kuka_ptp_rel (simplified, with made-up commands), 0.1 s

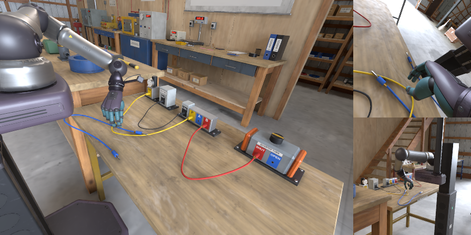R joints -73 83 -63 120 56 66 110, 313 7 63, 5 -6 -100, -73 -68 0, 18, tips 15 31 124, 24 63 125, 6 63 125, -10 41 66, -22 39 60. Torso joints 770. Base. Camera 53 -588 460, 62 61 -49, 73 -68 9

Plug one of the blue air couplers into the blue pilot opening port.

GRIP(17.4)
